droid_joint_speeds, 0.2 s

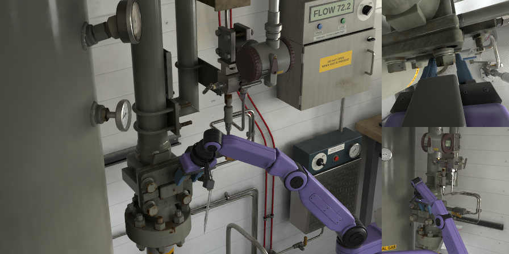R joints -40 15 36 27 -31 97 63, 582 190 1309, 46 -35 -82, -71 -70 -10, 43. Camera 150 1709 2285, 23 -86 -46, -97 -25 -3

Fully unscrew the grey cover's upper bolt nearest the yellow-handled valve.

[-0.24, 0.42, -0.45, 0.78, 0.32, -0.67, 0.24, 0.54]
